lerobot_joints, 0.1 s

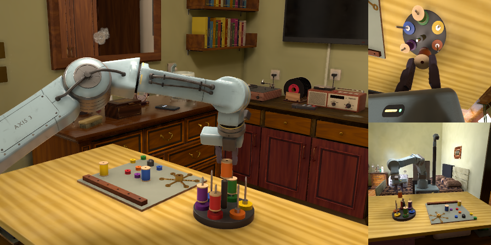R joints 6 55 -42 56 28 86 84, 722 -234 179, 30 14 -94, 44 -90 1, 29. Torso joints 529. Base. Camera -86 -806 527, 71 66 -25, 68 -73 1
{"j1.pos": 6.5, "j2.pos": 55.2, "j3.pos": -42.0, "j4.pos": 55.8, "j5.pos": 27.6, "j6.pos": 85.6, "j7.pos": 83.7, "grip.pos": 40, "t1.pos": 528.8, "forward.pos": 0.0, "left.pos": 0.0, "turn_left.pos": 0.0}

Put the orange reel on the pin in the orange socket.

{"j1.pos": 8.2, "j2.pos": 56.4, "j3.pos": -41.6, "j4.pos": 53.6, "j5.pos": 27.6, "j6.pos": 86.3, "j7.pos": 83.2, "grip.pos": 35, "t1.pos": 528.8, "forward.pos": 0.0, "left.pos": 0.0, "turn_left.pos": 0.0}
